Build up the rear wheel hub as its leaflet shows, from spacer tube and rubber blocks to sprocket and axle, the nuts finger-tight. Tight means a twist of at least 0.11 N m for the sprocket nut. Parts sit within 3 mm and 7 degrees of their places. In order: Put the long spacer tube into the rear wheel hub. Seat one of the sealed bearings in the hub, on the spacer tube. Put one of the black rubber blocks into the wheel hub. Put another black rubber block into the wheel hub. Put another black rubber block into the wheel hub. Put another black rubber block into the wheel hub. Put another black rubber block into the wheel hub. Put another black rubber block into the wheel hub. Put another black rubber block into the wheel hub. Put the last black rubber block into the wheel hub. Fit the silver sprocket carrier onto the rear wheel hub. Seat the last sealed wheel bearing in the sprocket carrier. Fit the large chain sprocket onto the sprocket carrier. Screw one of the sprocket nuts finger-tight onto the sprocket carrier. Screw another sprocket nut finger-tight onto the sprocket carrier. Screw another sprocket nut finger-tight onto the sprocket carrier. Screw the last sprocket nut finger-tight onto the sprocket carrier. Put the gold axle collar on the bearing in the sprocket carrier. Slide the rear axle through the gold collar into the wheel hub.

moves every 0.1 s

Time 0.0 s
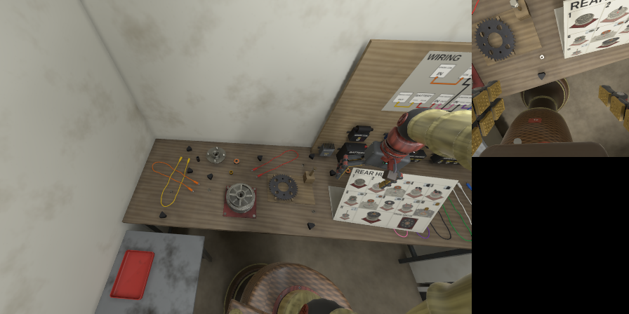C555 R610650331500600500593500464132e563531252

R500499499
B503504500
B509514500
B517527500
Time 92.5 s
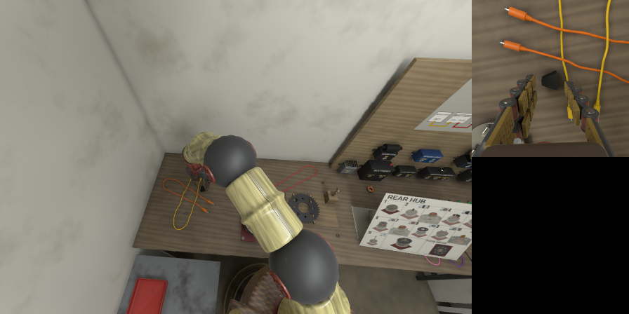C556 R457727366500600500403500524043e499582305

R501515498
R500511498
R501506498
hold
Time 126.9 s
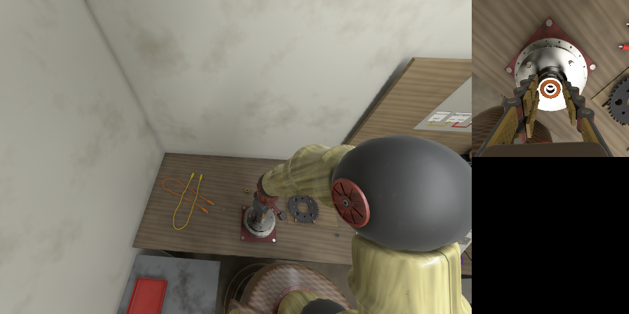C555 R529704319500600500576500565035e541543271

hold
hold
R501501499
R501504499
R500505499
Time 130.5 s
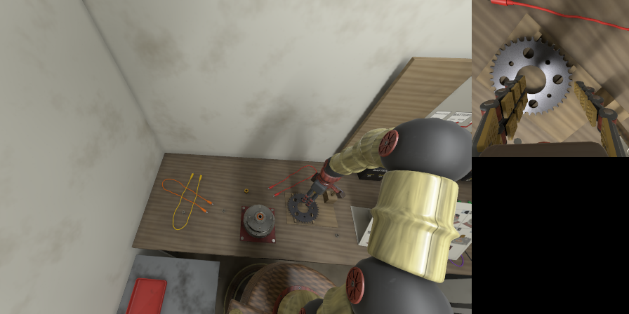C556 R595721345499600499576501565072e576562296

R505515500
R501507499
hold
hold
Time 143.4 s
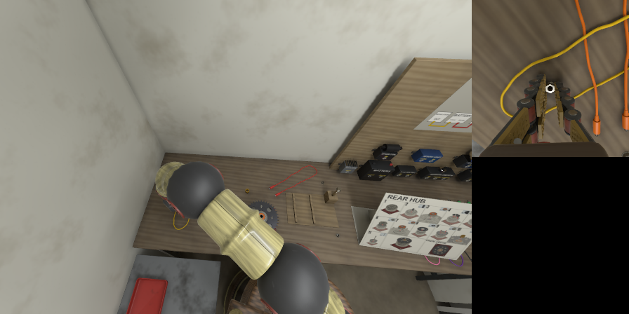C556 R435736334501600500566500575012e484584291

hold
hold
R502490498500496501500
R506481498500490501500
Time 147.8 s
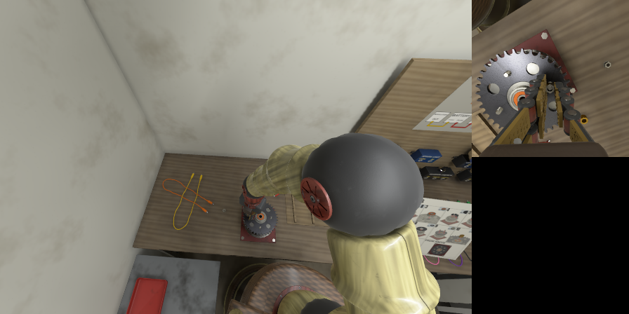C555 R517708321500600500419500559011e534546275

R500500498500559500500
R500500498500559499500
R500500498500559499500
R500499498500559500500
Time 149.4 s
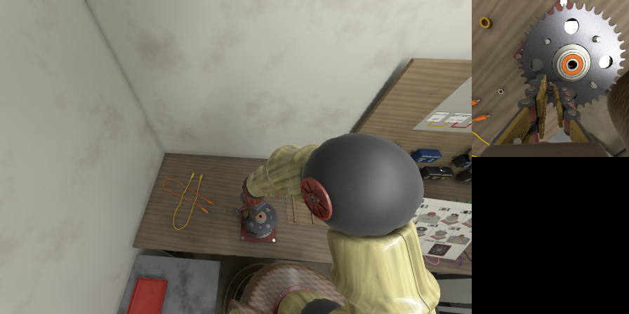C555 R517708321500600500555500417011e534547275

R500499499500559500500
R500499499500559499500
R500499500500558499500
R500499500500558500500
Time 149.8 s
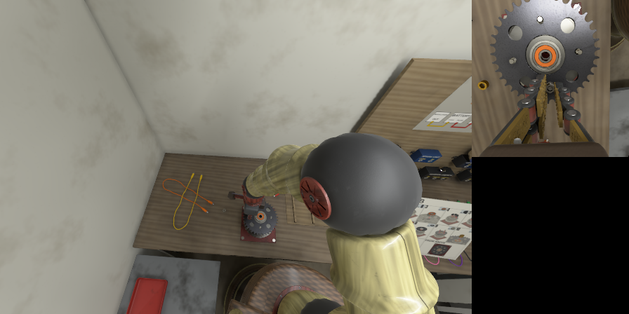C555 R517708321500600499472500404011e534547276

R500499499501557500510
R500499499501550499508
R500499499500540500500
R500498499500523500500
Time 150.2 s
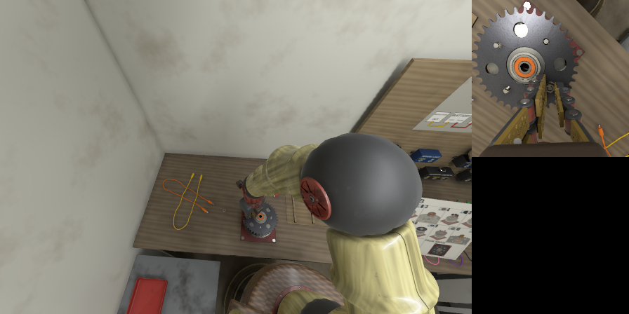C555 R517708321500600500418500443015e534547275

R501497499500505500500
R501497498500486500500
R501498498500470501500
R500499499500456501500
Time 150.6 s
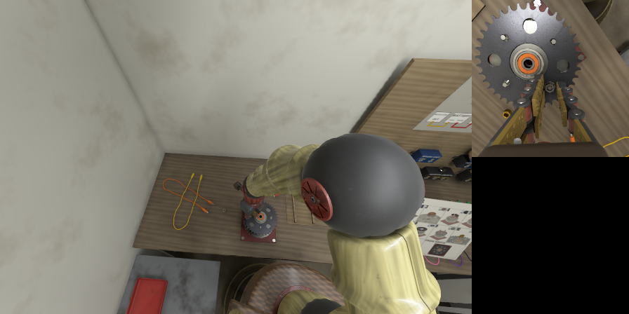C555 R517708320500600499437500422019e534546275

R501499499500447501500
R501498499500444500500
R501498499500444500500
R500499499500443501500
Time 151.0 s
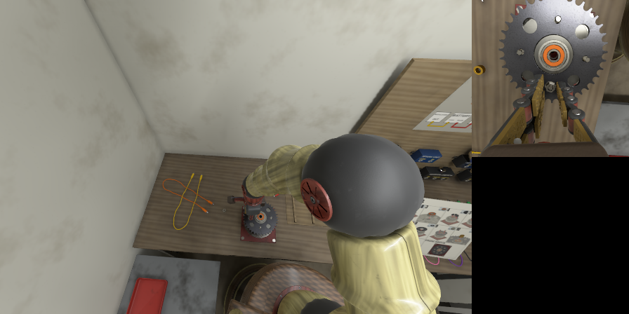C555 R517708321500600500516500401019e534546275

R500499499500443501500
R501499499500444501500
R501499498500444500500
R501499498500443500500
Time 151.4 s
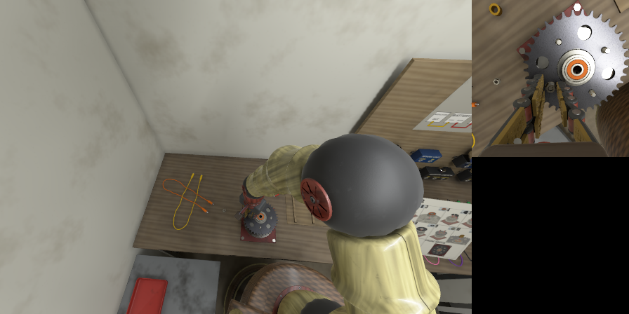C555 R517708320500600500584500446019e534547275

R500498499500443501500
R501498499500444501500
R501499499500444500500
R501499498500443500500
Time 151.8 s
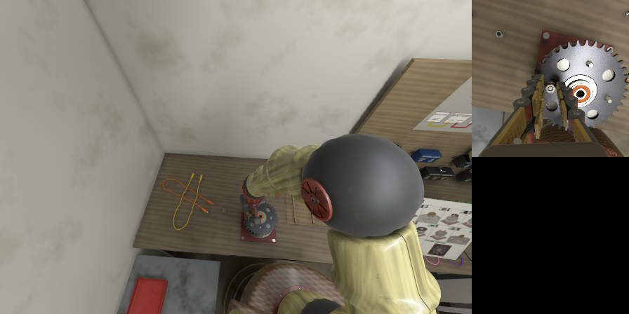C555 R517708321500600500596500528019e534547275

R500499499500443500500
R500499499500444500500
R500499499500444500500
R501499498500444501500
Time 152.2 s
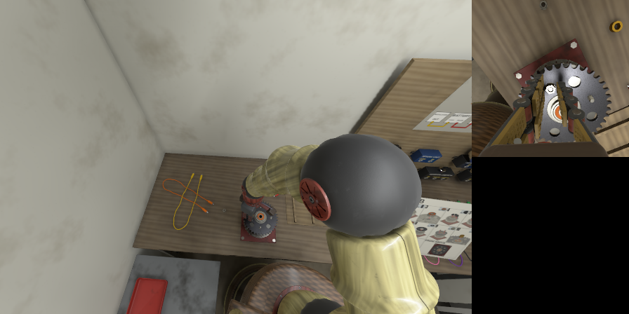C555 R517708321500600500543500590019e534547275

R501499498500445501481
R501499499500452500500
R500498499500461500500
R500498499500478500500
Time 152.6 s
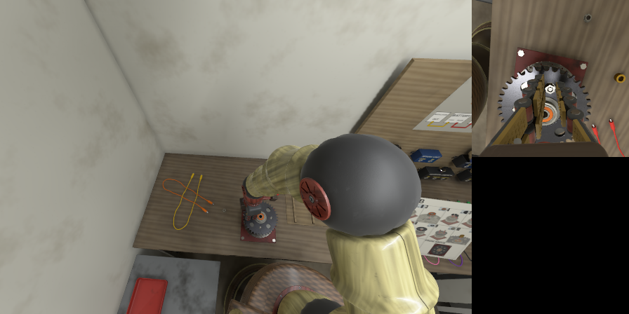C555 R517708321500600500479500598014e534547275

R501498499500492500500
hold
hold
hold
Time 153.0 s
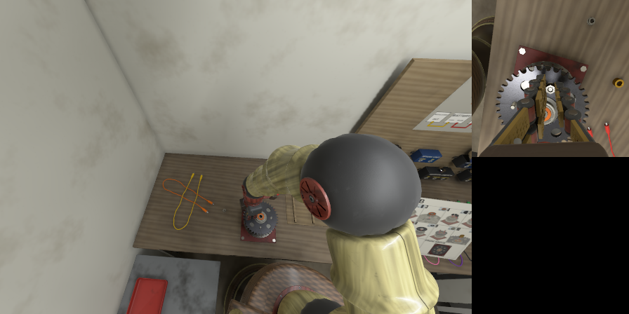C555 R517708321500600500476500597012e534547275

hold
R501499499501520500500
R501499499501541500500
R501499499500552500500
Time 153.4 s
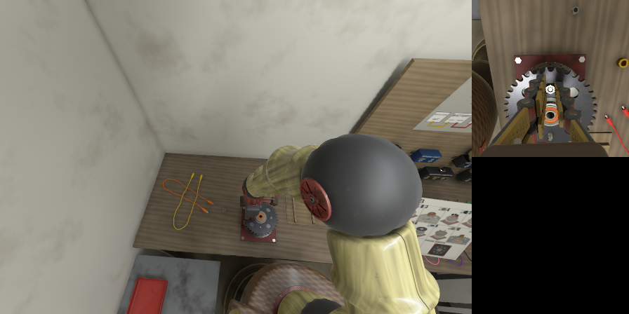C555 R517708321500600500515500599012e534547275

R501499498500557500500
R501499498500559499500
R501499498500559499500
R501499498500559500500
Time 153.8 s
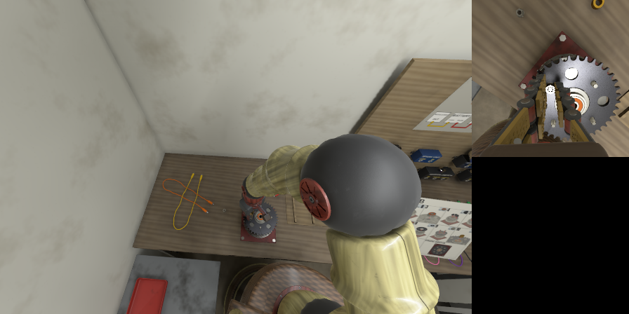C556 R517708321500600500586500551012e534547275

R501499498500560500500
R500499498500560500500
R500499498500559500500
R500499498500559500500
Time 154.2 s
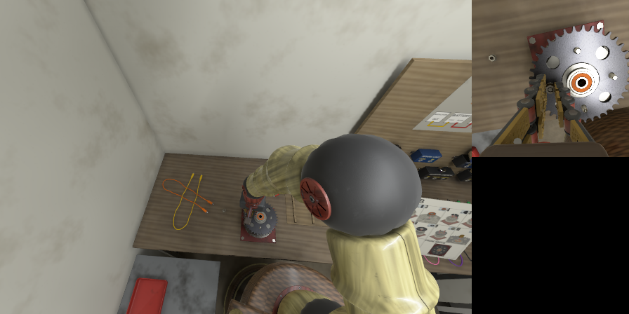C555 R517708321500600500594500466012e534547275

R500499498500559499500
R500499498500560499500
R499499498500560500500
R499499499501559500500
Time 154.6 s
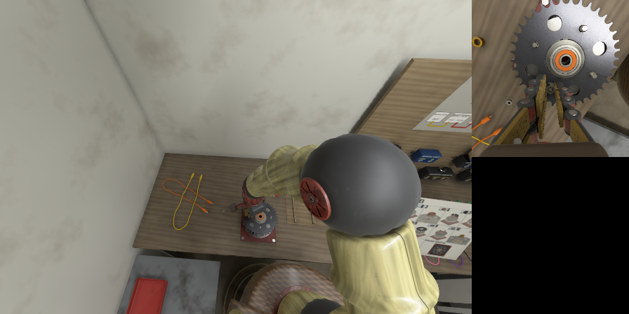C555 R517709320500600500532500405012e534547275

R499499499501558500510
R499499499501555500506
R499499499500547500500
R499499500500528500500
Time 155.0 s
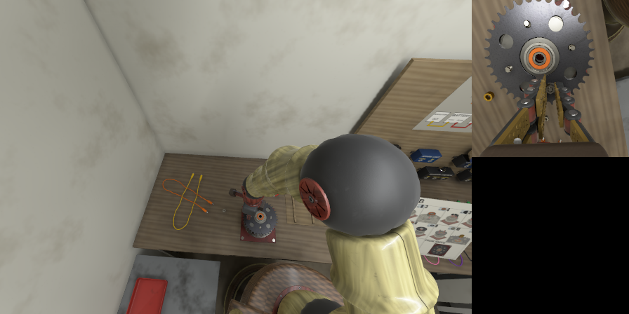C555 R517709320500600499460500408012e534547275

R499499500500507500500
R500498499501482501500
R501498499500461501500
R502498498500449501500
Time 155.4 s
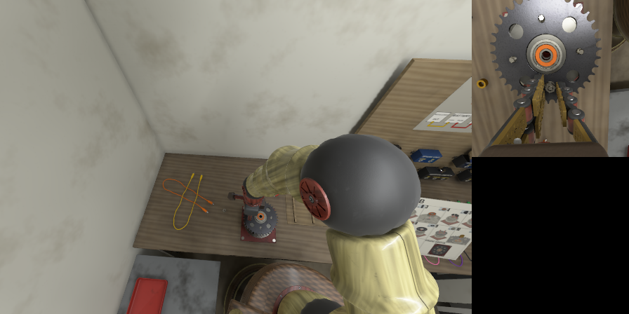C555 R517709321500600500494500400018e534547275

R501498499500443500500
R501498499500441500500
R500498499500441501500
R500499499500441501500
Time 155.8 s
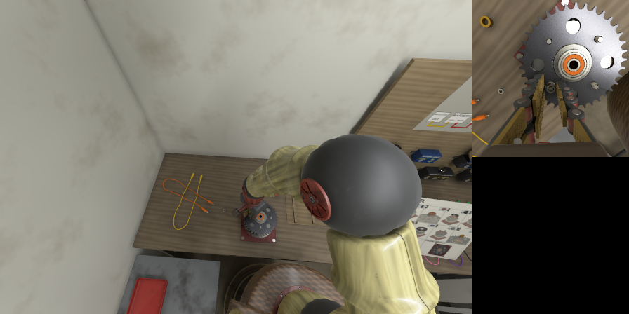C555 R517709320500600500573500431018e534547275

R501499499500440500500
R501498499500440500500
R500498499500441501500
R500498499500441501500
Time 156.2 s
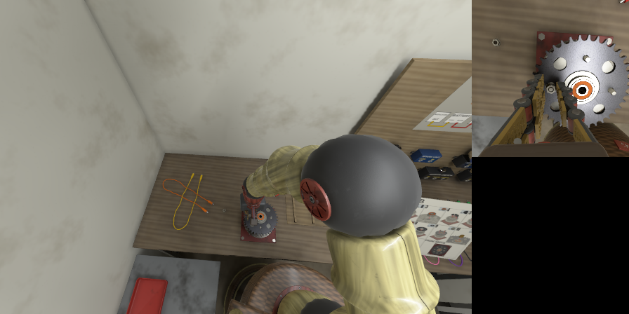C555 R517709321500600500599500514018e534547275

R501499498500440500500
R501499498500440500500
R501498499500441500500
R501498499500441500500
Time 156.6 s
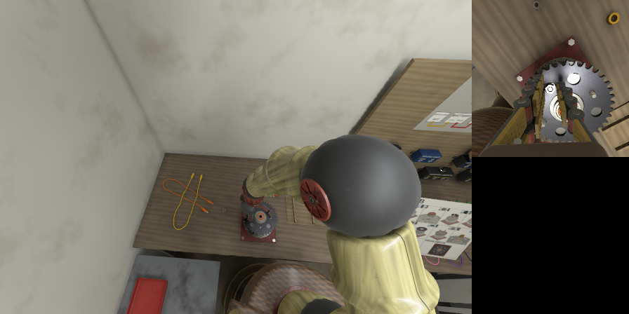C555 R517709321500600500552500586018e534547275

R500498499500441501482
R500499499500446501500
R501499499500454500500
R501499499500472500500
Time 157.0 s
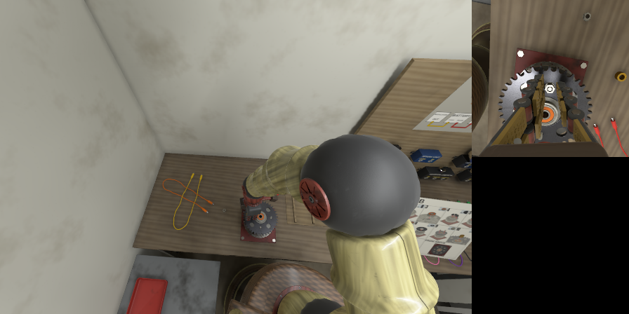C555 R517709321500600500480500598017e534547275

hold
Re497498504
R500498498501500500500
hold
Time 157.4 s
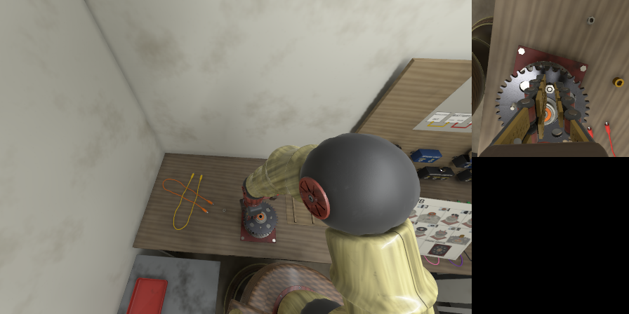C556 R517709320500600500477500597012e534547275

R500498498500500500500
hold
hold
R501498499500519500500
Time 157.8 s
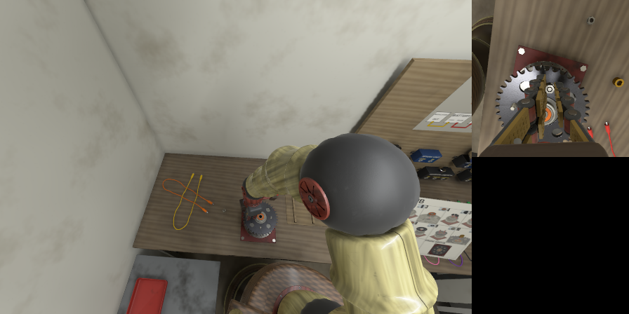C556 R517709320500600500480500598011e534547275

R501498499500540500500
R500498499500552500500
R500498499500557500500
R500498499500559500500
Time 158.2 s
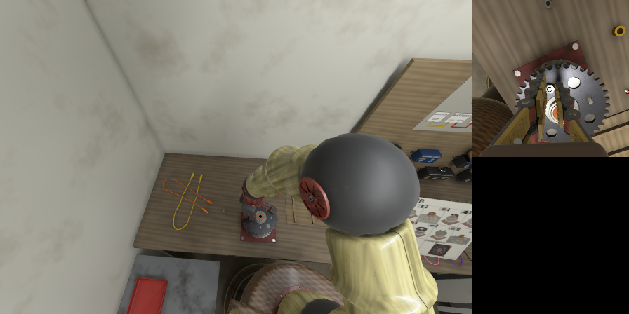C555 R517709320500600500556500583011e534547275

R500498499500559500500
R500498499500559500500
R499498499500560500500
R499498499500560500500
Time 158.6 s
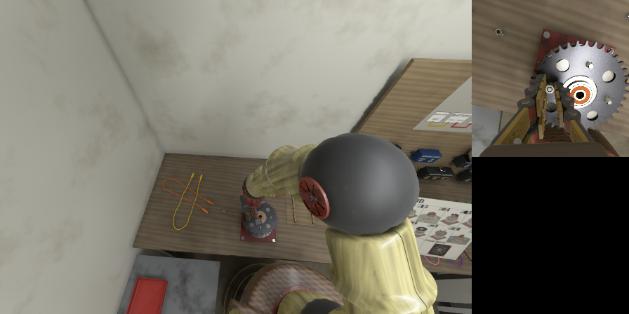C555 R517709320500600500600500509011e534547276

R499497499501559500500
R499497499501559500500
R499497500501559500500
R499497500500560500500
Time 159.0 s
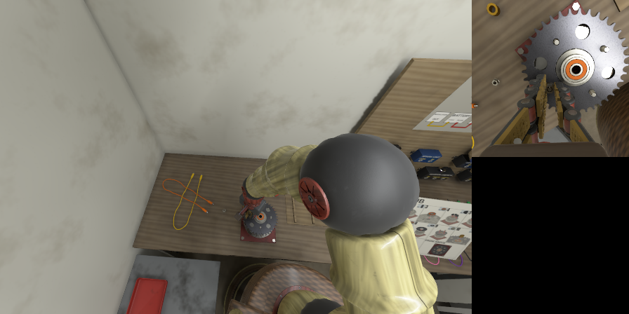C555 R517709320500600500570499429011e534547275

R499497500500560500500
R499497500501559500500
R500497500501558500510
R500497500501555500507
